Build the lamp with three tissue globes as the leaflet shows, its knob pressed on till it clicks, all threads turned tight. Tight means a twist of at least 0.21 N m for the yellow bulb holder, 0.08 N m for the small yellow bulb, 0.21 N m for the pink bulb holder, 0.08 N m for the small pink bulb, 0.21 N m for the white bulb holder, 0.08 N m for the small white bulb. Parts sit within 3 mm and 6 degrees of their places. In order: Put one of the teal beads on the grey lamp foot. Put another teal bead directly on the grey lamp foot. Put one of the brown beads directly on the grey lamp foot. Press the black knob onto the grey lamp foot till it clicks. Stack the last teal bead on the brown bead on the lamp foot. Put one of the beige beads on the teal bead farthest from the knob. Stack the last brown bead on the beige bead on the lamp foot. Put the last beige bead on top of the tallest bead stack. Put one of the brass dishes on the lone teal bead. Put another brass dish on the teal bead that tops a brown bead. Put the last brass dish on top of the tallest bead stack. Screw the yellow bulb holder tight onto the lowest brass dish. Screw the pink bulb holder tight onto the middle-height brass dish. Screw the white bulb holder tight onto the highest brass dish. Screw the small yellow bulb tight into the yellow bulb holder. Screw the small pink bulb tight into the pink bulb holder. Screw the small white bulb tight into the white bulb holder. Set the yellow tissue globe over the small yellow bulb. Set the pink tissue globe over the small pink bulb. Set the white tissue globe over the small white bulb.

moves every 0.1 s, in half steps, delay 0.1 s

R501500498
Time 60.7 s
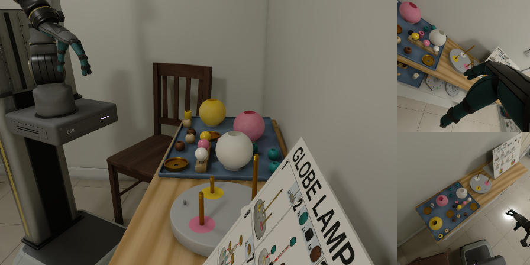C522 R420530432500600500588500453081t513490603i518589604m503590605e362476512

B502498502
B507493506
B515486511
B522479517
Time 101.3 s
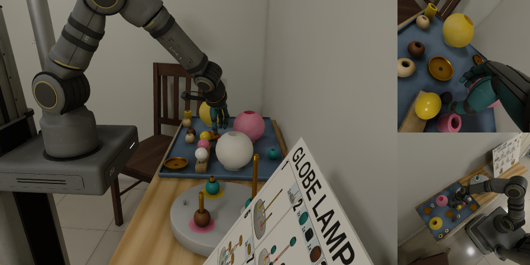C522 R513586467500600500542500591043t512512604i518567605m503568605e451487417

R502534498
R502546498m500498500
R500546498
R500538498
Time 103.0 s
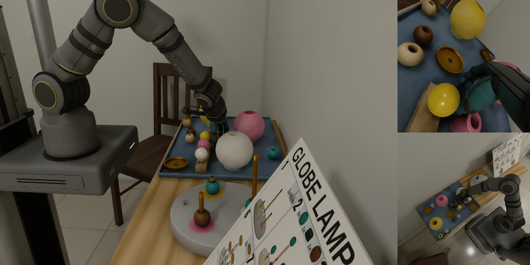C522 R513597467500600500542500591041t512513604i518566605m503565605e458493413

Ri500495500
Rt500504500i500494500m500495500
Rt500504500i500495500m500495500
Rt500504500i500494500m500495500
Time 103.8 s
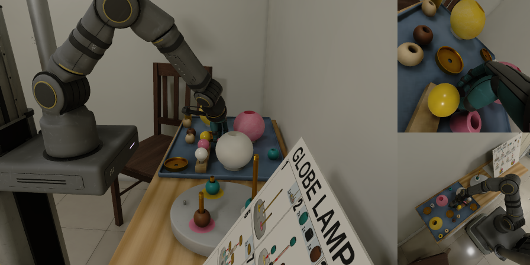C522 R513596467500600500542500591021t513520605i518553606m503554605e458493413

Rt501511497i499494498m500499499
Rt501518495i499491496m500498498
R500496498t501517495i500490496m500496498
R500478498500502500500i500489496m501495498
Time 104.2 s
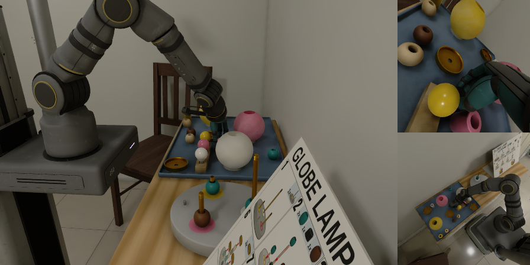C522 R513597467500600500542500591019t512522604i518553605m503554605e458493413

R500456498t502516496
R500432500500506500500
R498416496500510500500
R498412486500512500500
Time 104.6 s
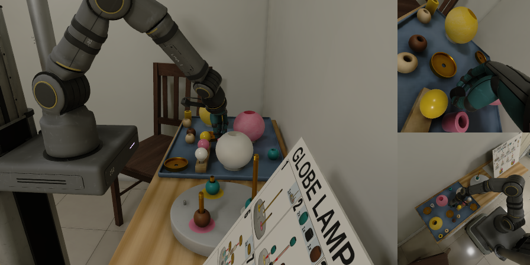C522 R513586467500600500545500589019t512522604i519553605m504554605e451487417

R493416471500512500500
R486424444500514502500
R479432417500518502500
R473448392500520502500
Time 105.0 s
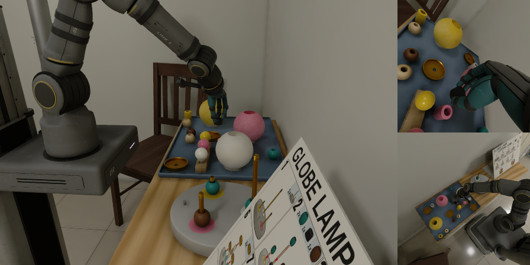C522 R510572459500600500553500585019t512522604i519553605m504554605e437480419

R469464380500520500500
R466482374500522500500
R466494370500522500500
R466504368500522502500
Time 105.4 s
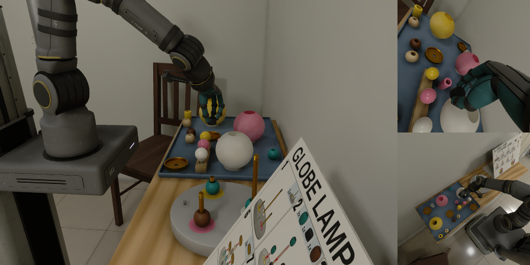C522 R505567440501600500562500578019t512522604i519553605m504554605e428477420

R466510368500522502500
R466518370500522502500
R466524372500522502500
R468528372500520502500
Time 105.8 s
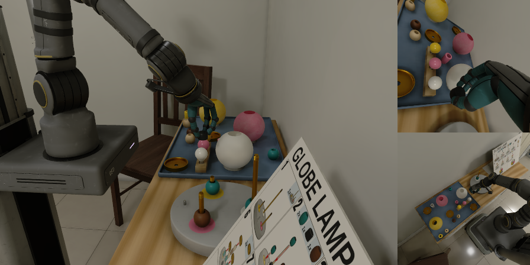C522 R499569417500600500572499569019t512522604i519553605m504554605e424476419

R468532374498520500500
R469538378498518500500
R470544384498516500500
R474544403
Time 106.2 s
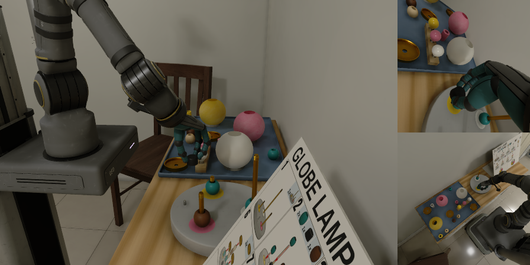C522 R493576392500600500581499559019t512522604i519553605m504554605e428478410

R480544423
R487544452500502502500t503516496
R493544473
R499532490
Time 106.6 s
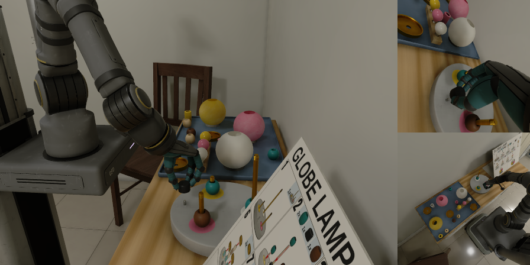C522 R490583382500600501582500557019t513522604i519553605m504554605e431480403

R500516496
hold
hold
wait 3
R502500502
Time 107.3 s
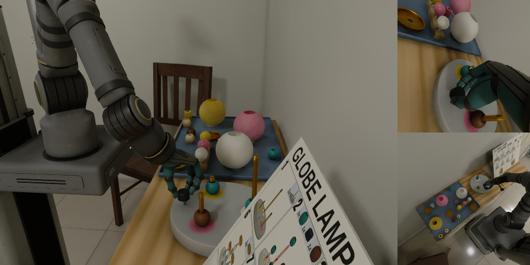C522 R490587381500600500582500557019t513522605i519553605m504554605e433482400

hold
hold
hold
R502502500
R504504500502500500500
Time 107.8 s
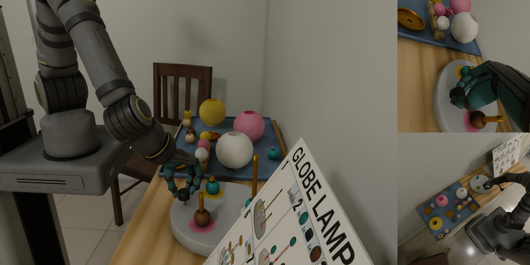C522 R490587381500600500582500557019t513522605i519553605m504554605e433482401

R504506500
R502508500
R500510500
R500512500
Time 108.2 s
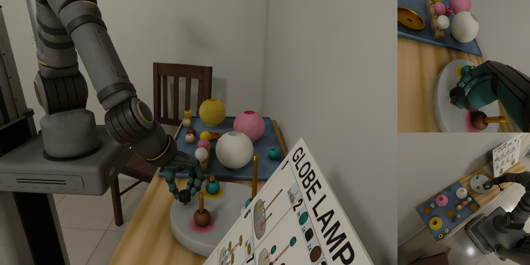C522 R490588381500600501582500557019t513522605i519553605m504554605e434483399

R500512500
R500512500
R500508500
hold
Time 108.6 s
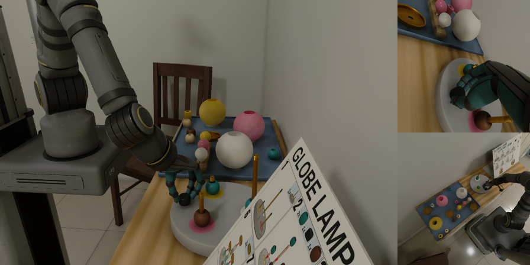C522 R490590381500600501582500557019t513522605i519553605m504554605e434484398

R502502500
hold
hold
Rt501513497i499492498m500496500
Rt500504499i500497499m500499500
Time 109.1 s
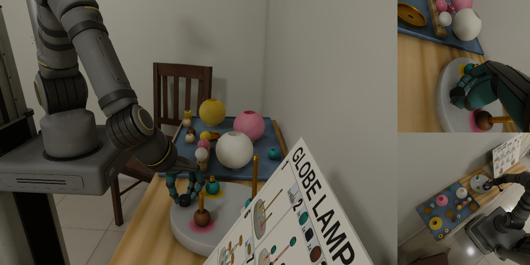C522 R490590381499600501582500557019t513522605i519553605m504554605e435484398

Rt500499500i500501500m500501500
Rt500499500i500501500m500501499
Rt500499500i500502500m500502500
R500498500t500498500i500502500m500503500
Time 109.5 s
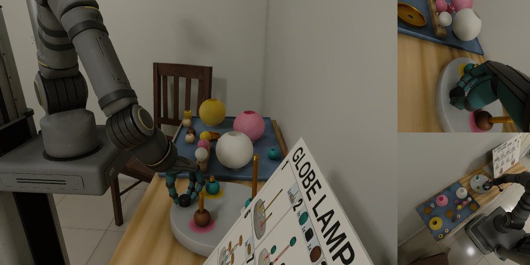C522 R490590381500600501582500557023t513520605i519555605m504556605e435484398

R500494498t500495500i500507500m500506500
R498490498498500500500
R498484496t500497500i499505500m500504500
R498482498
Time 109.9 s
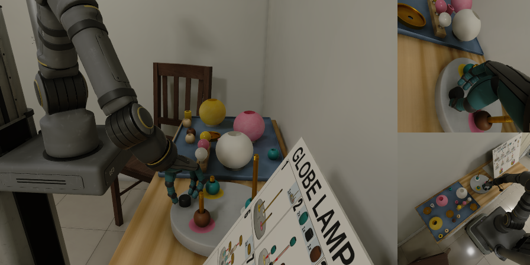C522 R490589381500600501582500557033t513516605i519561605m504561605e434483399

hold
hold
R500498500
hold
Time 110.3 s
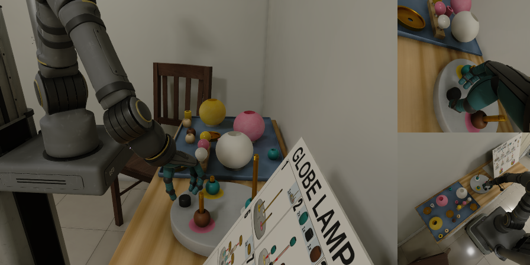C522 R490587381500600500582500557034t513516605i518562605m504562605e433482400

hold
Rt500505500i500497500m500498501
Rt500507500i500495500m500496501
Ri500495500m500495500
Rt500506500i500494500m500494500
Rt500505500i500495500m500494500
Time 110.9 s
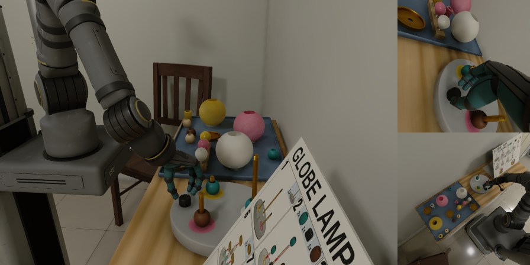C522 R490587381500600500582500557022t513523605i518557605m504557606e433482400

Rt499505500i500494500m500494500
Rt499505500i500494500m500494500
Rt500505500i500494500m500494500
Rt500506500i500494500m500494500
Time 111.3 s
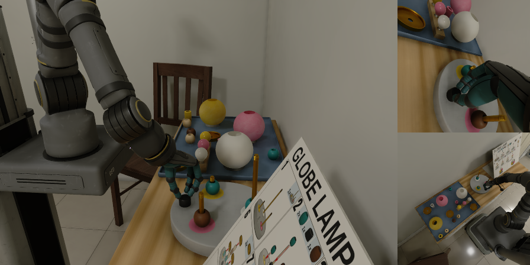C522 R490587381500600500582500557009t513529605i518550606m504550606e433482400

Rt500506500i500494500m500494500
Rt500506499i500494499m500494499
Rt500503499i500497499m500498499
Rt501507497i499495498m500497498
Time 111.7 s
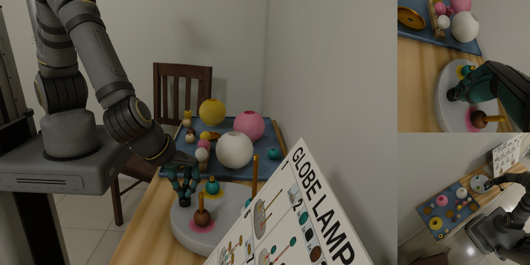C522 R490587381500600500582500557000t513534604i518544605m504543605e433482400

R502502498t501510496i499493497m500497498
R502506498t501507498i499495498m500498499
R502508500t501502499i500497499m500500501
R500510500
R500510500t501503499
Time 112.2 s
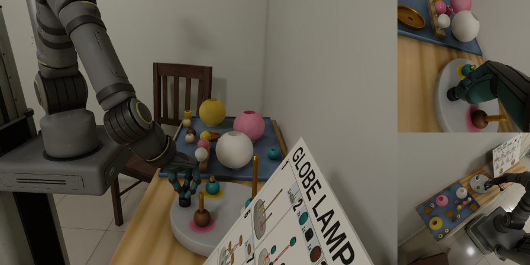C522 R490588381500600500582500557000t512536604i518543605m504543605e433483399

R500514500t501507498i499495498m500499499
R500516500t501510497i499493498m500498499
R500518500
R500520500
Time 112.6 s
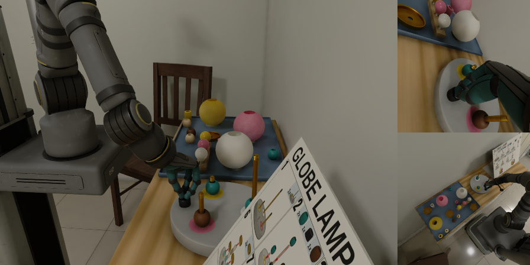C522 R490588381500600500582500557000t512535604i517542605m504542604e434483399

Rt502510496
R500514500
R500506500
R500498500
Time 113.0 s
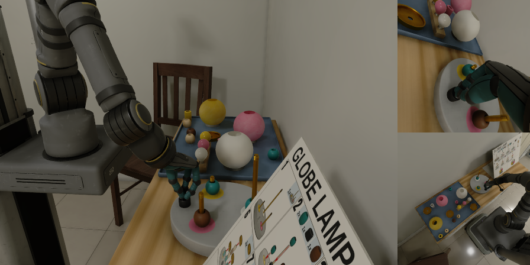C522 R490588381500600500582500557000t512535604i517541605m504541604e434483399

R500492500
R500490500t502510497
hold
hold
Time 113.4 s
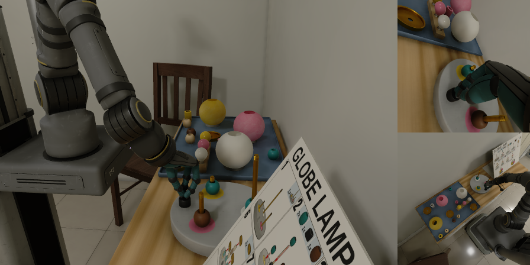C522 R490587381500600500582500557000t512536604i517542605m504542604e433482400

Rm500498499
Rt502510496
hold
Rt502503498i500500499m500503500
Rt501489501i500512501m500513501
Rt501481501i500517501m500518501
Rt500481501i500517500
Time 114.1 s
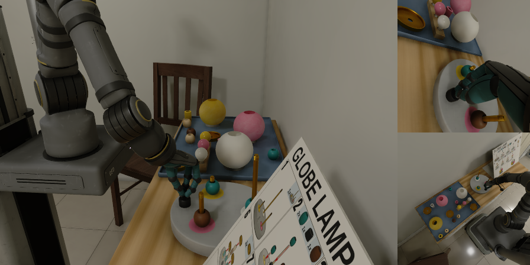C522 R490587381500600500582500557004t513532604i518548606m503549605e433482400

Rt500488500i500511499m500510500
hold
hold
R502502500
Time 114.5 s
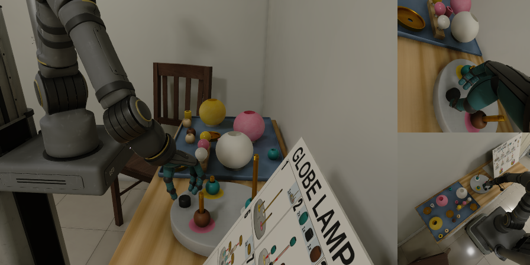C522 R490587381500600500582500557033t513517604i518562605m503562605e433482400

R502508500
R502514500
R502518500
R502520500
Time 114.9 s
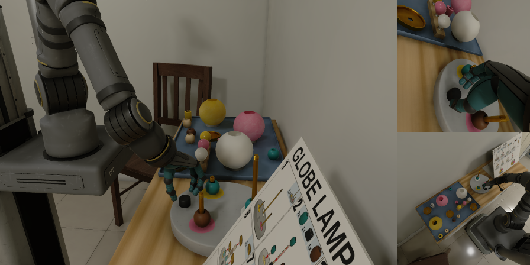C522 R490588381500600500582500557034t513516604i518563605m503563605e434483399

hold
hold
hold
hold
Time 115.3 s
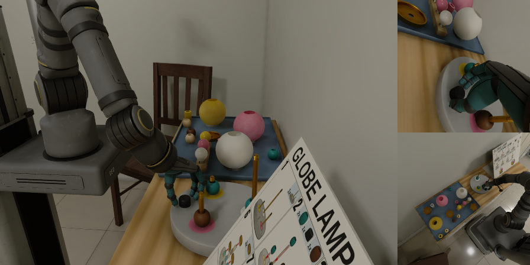C522 R490591381500600500582500557034t513516604i518563605m503563605e435484398

Rt500506500i500495500m500495500
hold
Ri500495500m500495500
Rt500505500i500495500m500495500
Rt500499500i500495500m500495500
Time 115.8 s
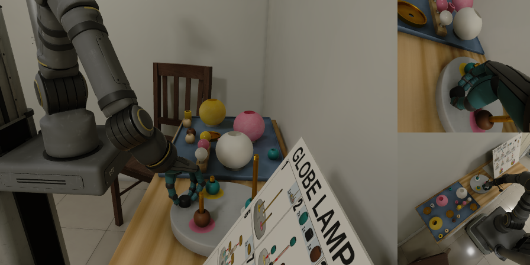C522 R490591381500600500582500557023t513521605i518557605m503557605e435484398

Ri500495500m500495500
Rt500505499i500498499m500499499
Rt501512497i500495498m500498498
Rt502518495i500492497m500497498
Rt502517495i499490497m500495498
Ri499490497
R502500500
hold
Rt501516495
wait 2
R502498500
hold
R502496500
R502494500
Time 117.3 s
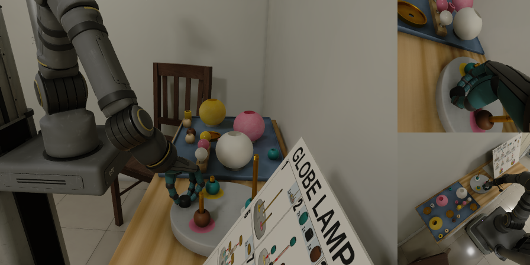C522 R490591381500600500582500557019t513523604i518555605m503555605e435484398

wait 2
Rt501512497i500493498m501496499
Rt500504499i500498499m500499499
Rt500499500i500501500m500501500
Rt500499500i500501500
Rt500499500i500502500m500502500
R500496500t500499500i500503500m500503500
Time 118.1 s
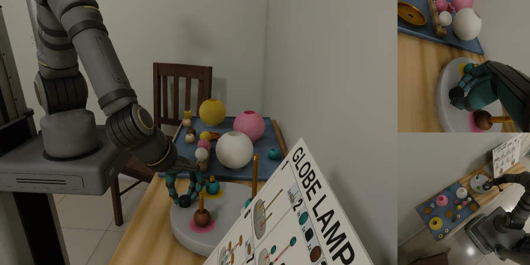C522 R490590381500600500582500557023t513521605i518556605m503555605e434483398

R500480500t500495500i500506500m500506500
R500460500t500489499i500511500m500511500
R506444505t500490500i500510500m500510500
R513438511t500494500m500507500
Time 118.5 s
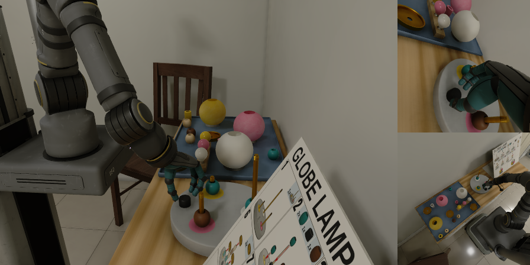C522 R490587381500600500582500557034t512516604i518562605m503562605e433482400

R529440527500496498500
R548444543502490496500
R566454561505482494500
R579464573507478493500
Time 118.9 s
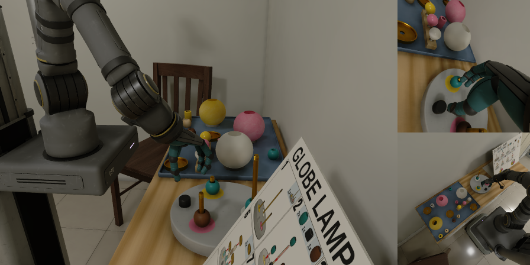C522 R496575387501600501580499560047t512510604i518569605m503569605e430479407

R586476582507474493500
R589486584509472493500
R589494584509470491500
R589500584509468491500
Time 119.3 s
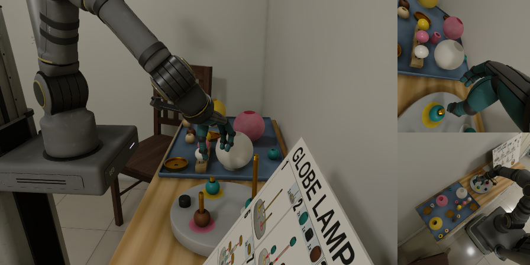C522 R509571400504600504571494571047t512510604i518569605m503569605e435481407

R589506586509468491500
R589510586511468491500
R589516584511470491500
R589520584511470493500
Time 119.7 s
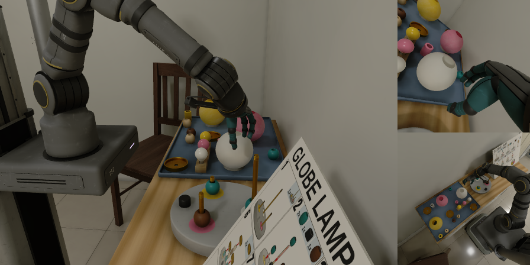C522 R527572417507599513553485584047t512510604i518569605m503569605e450490403

R588526582511472493500
R584530580511474495500
R573534570509478495500
R560536559506482497500
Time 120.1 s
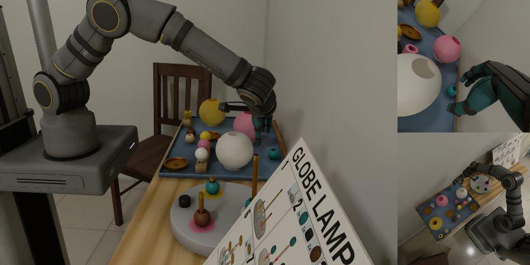C522 R543577432507598520537479591047t512510604i518569605m503569605e465503403

R542542543504488496500
R525544527
R511532513
R504514504500500498500
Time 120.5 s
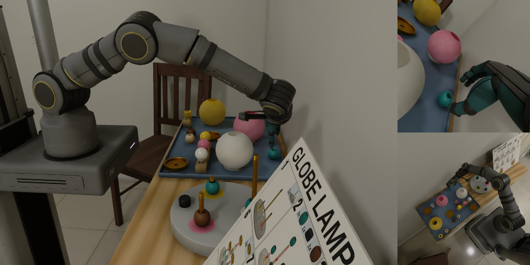C522 R550583440507597523530476592047t512510604i518569605m503569605e470512405

hold
hold
hold
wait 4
R500516502
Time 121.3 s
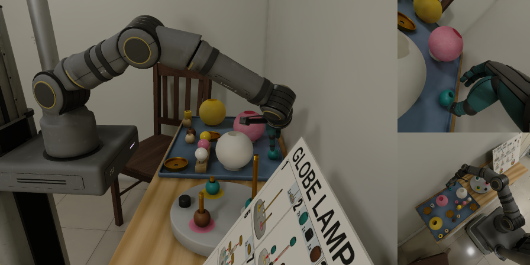C522 R550585440507597523530476592047t512510604i518569605m503569605e471513405

R501534506
R503546510
R505546511
R503536508
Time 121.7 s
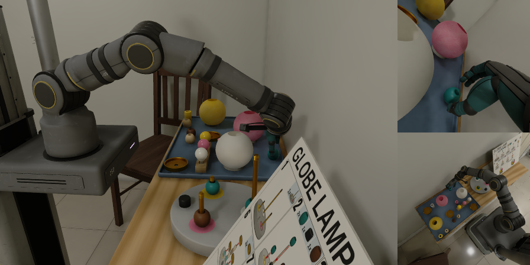C522 R550591441507597523530476592047t512510604i518569605m503569605e472515405

R501528506
R502516504
hold
hold
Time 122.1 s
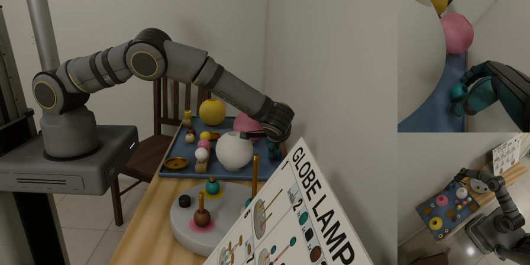C522 R551596443507597523529476592047t512510604i518569605m503569605e474519406

hold
Rt500504500i500497500m500497500
Rt500506500i500495500m500495500
Ri500495500
Rt500505500i500495500m500495500
Rt500504500i500496500m500495500
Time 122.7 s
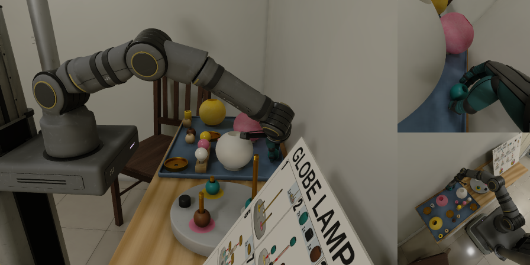C522 R551596443507597523530476592038t513514605i518565605m503565605e474519406

Rt500504500i500495500m500495500
Rt500504500i500496500m500495500
Rt500504500i500496500m500495500
Rt500503500i500499500m501500500
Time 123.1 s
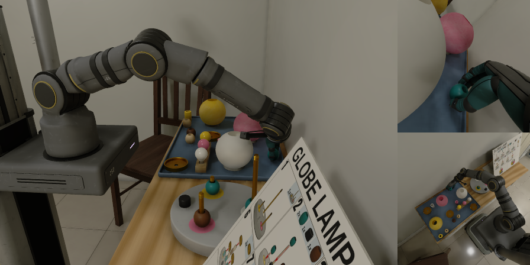C522 R551596443507597523530476592029t513518605i518559605m503559605e474519406

Rt501509498i500496499m500498499
Rt501515496i499492498m500496498
Rt501516495i499491497m500495498
R498498498t501516496i499489497m501493498
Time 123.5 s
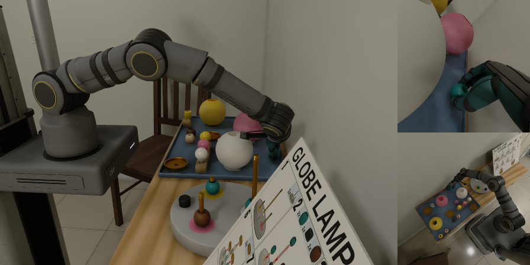C522 R551596443507597523530476592026t513520604i517559605m503559605e474519406

R497484494
R493470487500502500500
R486462476500504500500i500490498
R478460463500508500500
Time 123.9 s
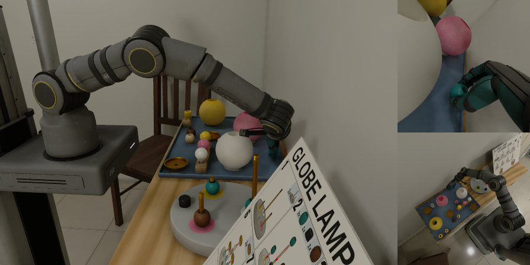C522 R550593441508597523530476592026t513520604i517558605m504558605e473517405

R466458446502514500500
R453454429502518500500
R443454415500522500500
R438454409500524500500
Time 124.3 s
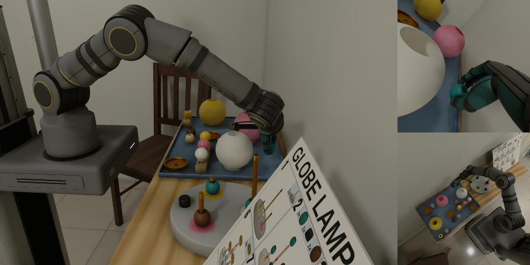C522 R544585431510597523538475589026t513520604i518558605m504558605e466508400

R434456404500526502500
R432458402500528502500
R432460400500530502500
R432464400500530502500
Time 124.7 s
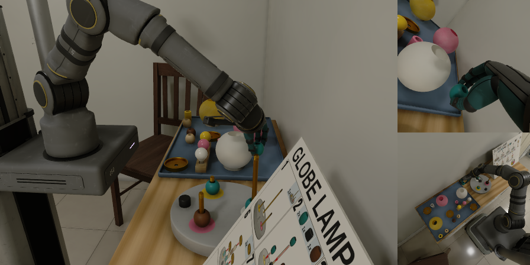C522 R531577412514597520555475580026t513520604i518558605m504558605e450493395

R432466400500530500500
R432466402500530500500
R432468402500530500500
R432470400500528502500
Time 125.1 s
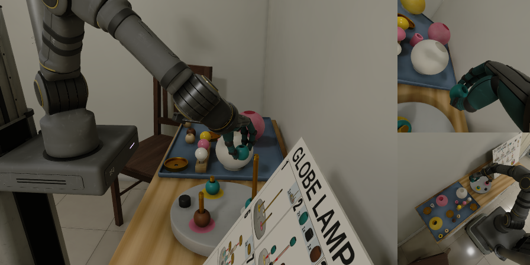C522 R519570394518597517569475568026t513520604i518558605m504558605e438486396

R432474400500528502500
R432478400500526502500
R436482406500524500500
R441488413500520500500
